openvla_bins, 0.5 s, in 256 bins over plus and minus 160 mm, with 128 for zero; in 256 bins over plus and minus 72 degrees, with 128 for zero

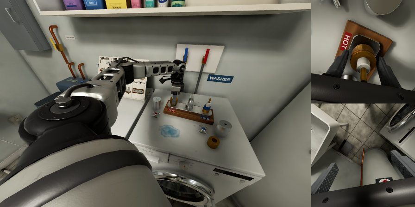R 439 136 -90, 0 79 61, -58 -50 64, 110. L 118 -26 665, 0 79 61, 16 -60 78, 58. Base. Head 55 38. Camera 473, 0 -79 -61

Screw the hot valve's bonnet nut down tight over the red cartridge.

128 128 128 128 128 128 255 128 128 128 128 129 129 89 128 128 128 128 128
